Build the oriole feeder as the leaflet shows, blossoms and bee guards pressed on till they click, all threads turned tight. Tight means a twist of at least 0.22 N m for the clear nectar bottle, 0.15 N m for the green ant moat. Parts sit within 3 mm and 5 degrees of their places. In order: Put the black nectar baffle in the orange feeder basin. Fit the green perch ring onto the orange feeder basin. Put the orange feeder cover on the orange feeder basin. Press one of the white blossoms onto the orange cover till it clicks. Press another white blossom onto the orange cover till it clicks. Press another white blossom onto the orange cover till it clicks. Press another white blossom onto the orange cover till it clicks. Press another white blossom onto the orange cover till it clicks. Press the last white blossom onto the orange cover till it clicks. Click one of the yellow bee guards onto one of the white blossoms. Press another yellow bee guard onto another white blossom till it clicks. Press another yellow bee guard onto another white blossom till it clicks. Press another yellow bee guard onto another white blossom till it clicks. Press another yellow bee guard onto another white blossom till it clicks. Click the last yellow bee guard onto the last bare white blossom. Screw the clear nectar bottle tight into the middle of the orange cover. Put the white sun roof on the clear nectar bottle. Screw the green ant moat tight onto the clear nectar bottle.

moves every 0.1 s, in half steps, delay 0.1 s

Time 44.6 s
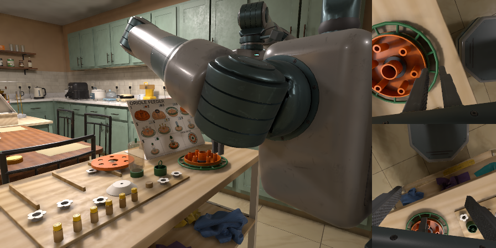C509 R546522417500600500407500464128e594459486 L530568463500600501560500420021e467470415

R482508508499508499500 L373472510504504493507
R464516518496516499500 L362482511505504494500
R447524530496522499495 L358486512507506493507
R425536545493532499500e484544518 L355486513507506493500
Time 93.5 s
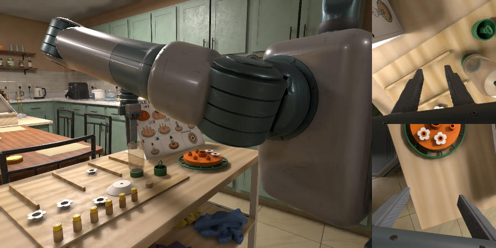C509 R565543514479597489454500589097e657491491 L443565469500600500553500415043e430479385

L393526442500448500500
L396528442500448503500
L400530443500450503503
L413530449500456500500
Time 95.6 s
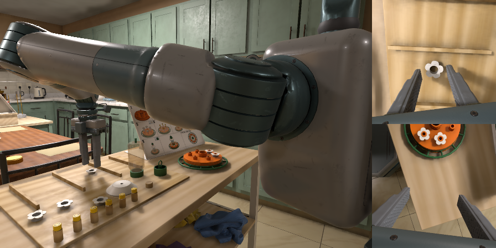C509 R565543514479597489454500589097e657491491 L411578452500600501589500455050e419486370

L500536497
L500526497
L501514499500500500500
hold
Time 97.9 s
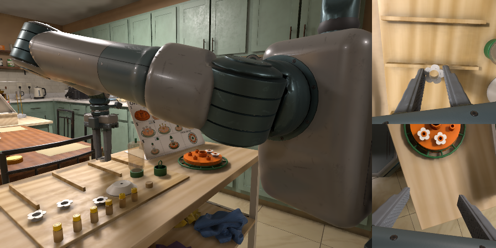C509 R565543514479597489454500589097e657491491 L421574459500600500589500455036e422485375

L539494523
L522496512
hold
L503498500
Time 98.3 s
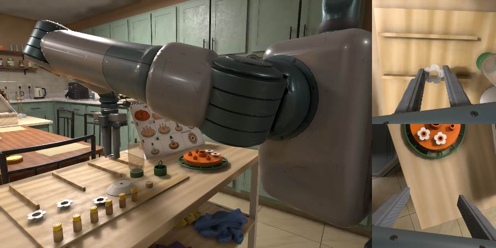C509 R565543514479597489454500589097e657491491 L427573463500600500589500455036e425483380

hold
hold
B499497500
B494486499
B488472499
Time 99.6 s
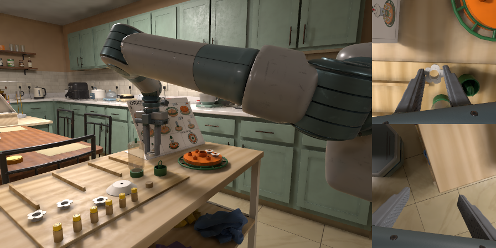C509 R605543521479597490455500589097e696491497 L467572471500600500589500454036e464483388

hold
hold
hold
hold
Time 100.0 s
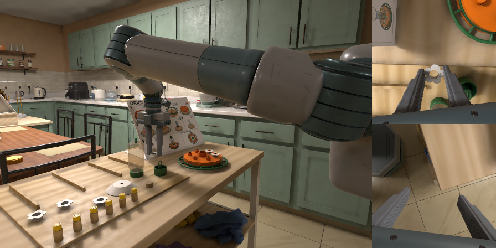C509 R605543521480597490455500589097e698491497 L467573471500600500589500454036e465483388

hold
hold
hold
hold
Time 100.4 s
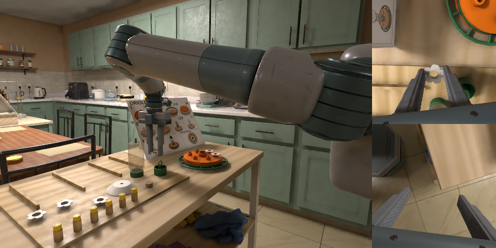C509 R607543521479597490455500589097e699491497 L469573471500600500589500454036e466483388

hold
hold
L509498503500504500500
L520496508500508500500
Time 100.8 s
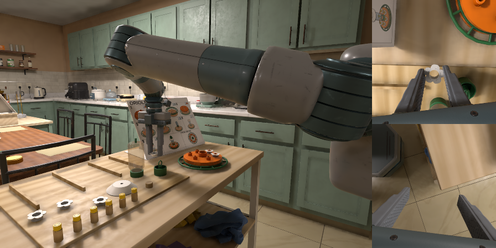C509 R606543521479597490455500589097e698491497 L468573471500600500589500454036e466483388

L540496521500516500500
L562492533500524500500
L587490548500532500500
L606488560500540500500
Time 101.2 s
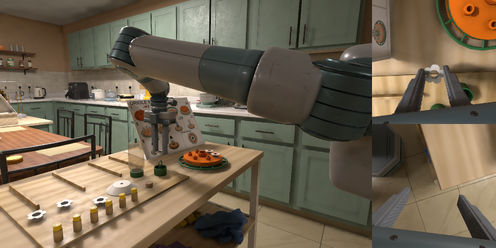C509 R606543521479597490455500589097e698491497 L475572475500600500584500446036e468483391

L621488566500546500500
L627490569500550500500e568504585
L627492569501550499500e572504584
L621492566501546499500e574508579
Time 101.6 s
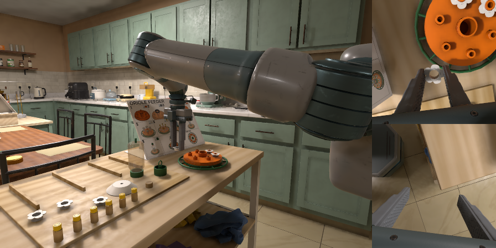C509 R606543521479597490455500589097e698491497 L494571486500600499568500426036e476483403

L604496558503540500500
L585502546503534500500
L561508532503524500500
L539510520501516499500
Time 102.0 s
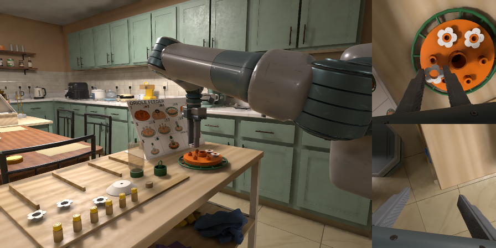C509 R606543521479597490455500589097e698491497 L510571495500600500550500413036e487484414

hold
hold
hold
hold
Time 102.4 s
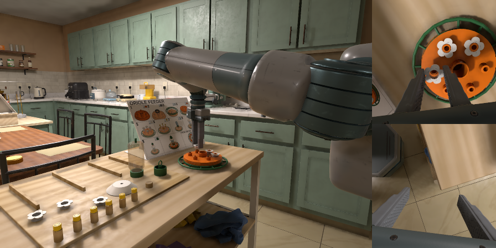C509 R606543521479597490455500589097e698491497 L514572497501600500545500411036e490485417

L500498497
hold
L500500497
L500502497
L498504496
L498508496
L498510496
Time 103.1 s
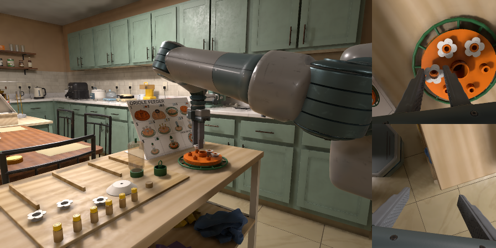C509 R606543521479597490455500589097e698491497 L514573497500600500545500411036e490486417

L498512496
L500510497
L500506497
hold
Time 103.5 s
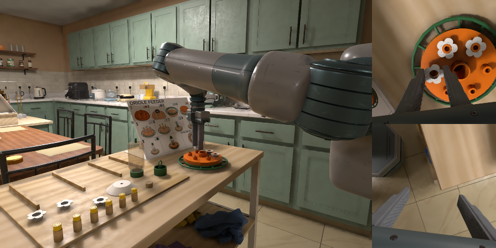C509 R606543521479597490455500589097e698491497 L514574497500600501545500411036e489487417

hold
L500500497
L500496497
hold
L499496499
L497500497
L498504496
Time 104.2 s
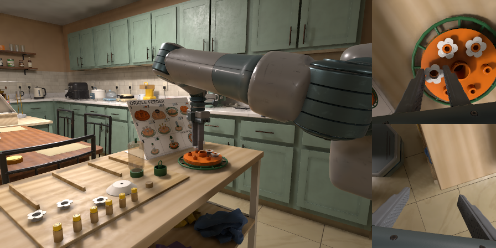C509 R606543521479597490455500589097e698491497 L514574497500600500545500411036e489487417

hold
L500504497
hold
hold
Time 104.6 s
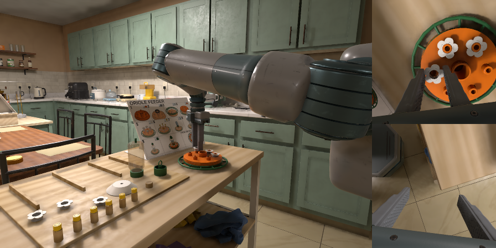C509 R606543521479597490455500589097e698491497 L514575497500600500545500411036e489487417

hold
L500504497
L500510497
L500514497
L500512497499500501510
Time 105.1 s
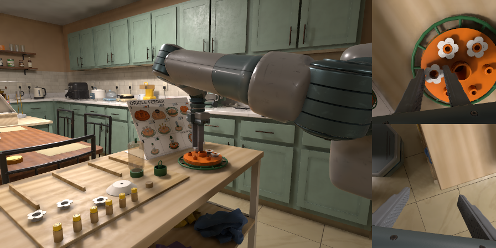C509 R606543521479597490455500589097e698491497 L514576497501600500545500411036e489488417

L500506497500500500507
hold
hold
L498496496
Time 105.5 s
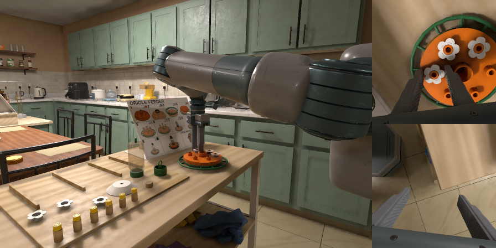C509 R606543521479597490455500589097e698491497 L514578497500600500545500411043e490489418

L498484496
L500472497
L500472497
hold
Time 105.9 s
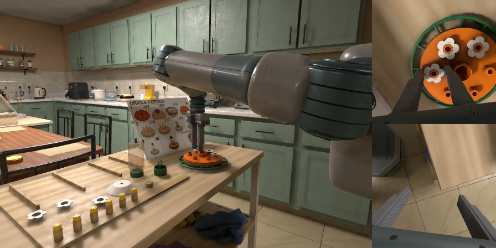C509 R606543521479597490455500589097e698491497 L514576497500600500545500411043e489488417

L500492497
hold
L500498497500500500479
L500498497
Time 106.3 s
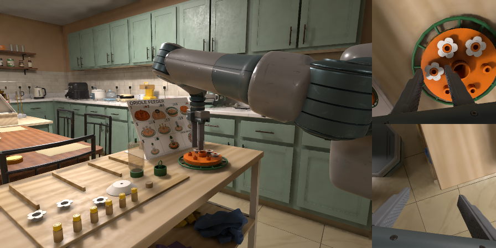C509 R606543521479597490455500589097e698491497 L514574497500600500545500411043e489487417

hold
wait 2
L500504497
L500512497
L500518497
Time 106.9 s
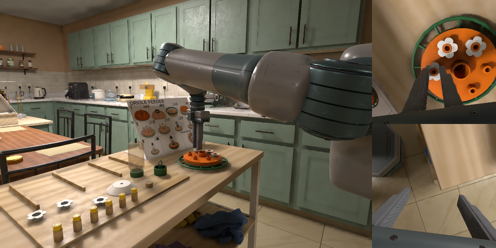C509 R606543521479597490455500589097e698491497 L514574497500600500545500411022e489487417

L500522497
L500520497
L500524497
L500526497
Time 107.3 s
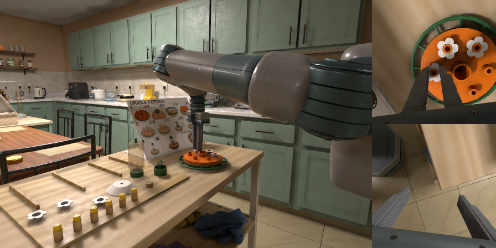C509 R606542521479597490455500589097e698491497 L514576497500600500546500411022e489488417

L500524497
L500508497
L500490497500500500500
L500488497
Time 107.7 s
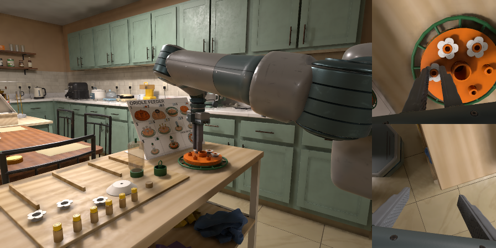C509 R606543521479597490455500589097e698491497 L514576497500600500545500411022e490488418

L500486497
hold
hold
hold
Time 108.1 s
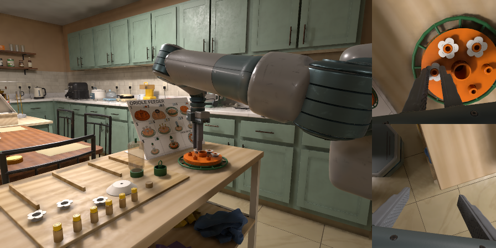C509 R606543521479597490455500589097e698491497 L514574497500600500545500411022e489487417

hold
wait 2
L498498496
hold
hold
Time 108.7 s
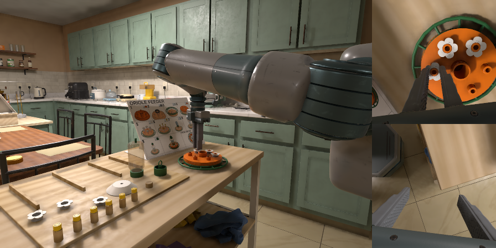C509 R606543521479597490455500589097e698491497 L514574497500600500545500411022e489487417

hold
L500494497
L498486496
L498474496
L498462490
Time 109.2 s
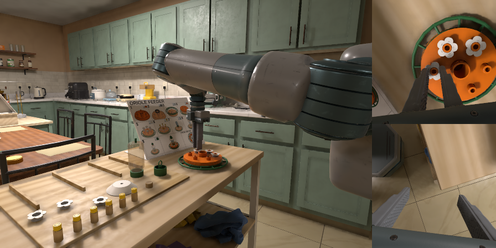C509 R606543521479597490455500589097e698491497 L513574497500600500545500411022e489487417

L492454476e492470485
L484450458500502500503
L475458433
L464468409500504500504
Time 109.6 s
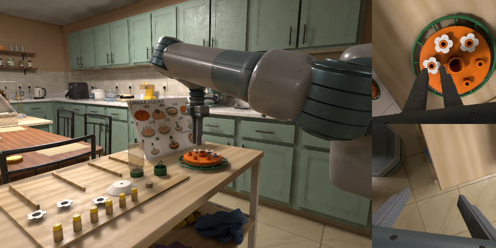C509 R606543521479597490455500589097e698491497 L512567495500600500545500411024e487482414

L456480386500506500500
L448488370500506500503
L442494362499506499500e421482388
L438496361499506499503e426484382
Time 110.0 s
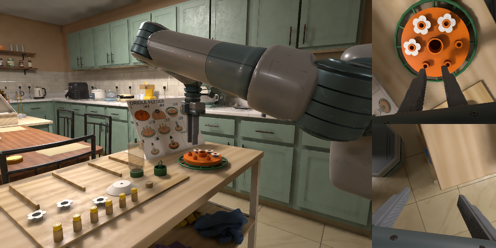C509 R606543521479597490455500589097e698491497 L506563479500600501543501410031e476476400

L431498362497506500500
L427498364497506500503
L420498369497506500500
L416498370499506499500
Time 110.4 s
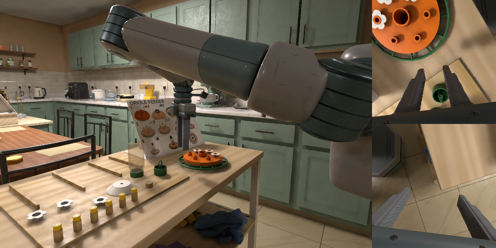C509 R606543521479597490455500589097e698491497 L495563457500600501540501408037e464474380

L412500372499506499500e452516366
L410500373500506500505e460520364
L409502377499506501500e468520367
L406504380499508501503
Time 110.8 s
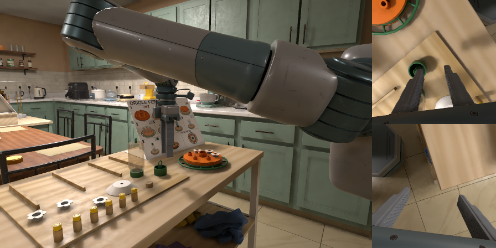C509 R606543521479597490455500589097e698492497 L481563437500600501537501407042e455476357

L402512385497508500500
L398518389497506500503
L393524395497506500500e492540391
L390530401499506501500
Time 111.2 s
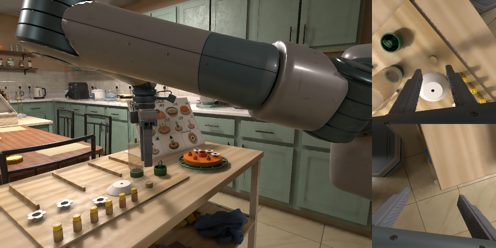C509 R606543521479597490455500589097e698492497 L465565419500600500533500406048e451482336

L393532406499506501500
L400536413499506501503
L417536428
L433534443499504501500e501540457
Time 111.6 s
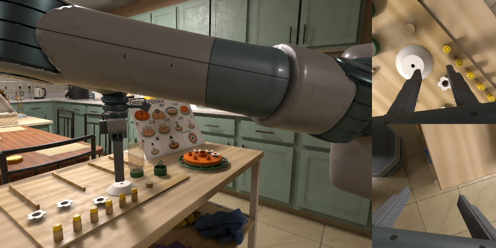C509 R606543521479597490455500589097e698491497 L448570404500600500530500404051e451489319

L455526461e500532473
L474520476
hold
L497504494
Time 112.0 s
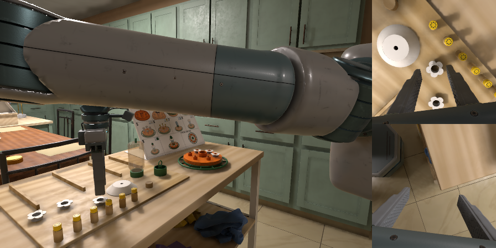C509 R606543521479597490455500589097e698491497 L439575396500600500528500404051e451495313

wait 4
L503498500
hold
hold
L503506500
L503516500
